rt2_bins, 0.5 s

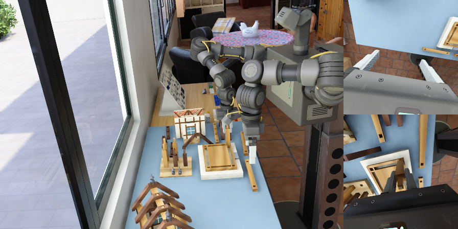R 357 -136 131, 0 0 -100, -98 18 0, 23. L 441 400 336, 0 0 -100, -26 -97 0, 110. Base. Camera 822 1368 978, -11 -90 -42, -98 16 -10

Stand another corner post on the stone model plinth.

0 128 128 140 128 128 128 177 128 128 128 128 128 128 0 128 128 128
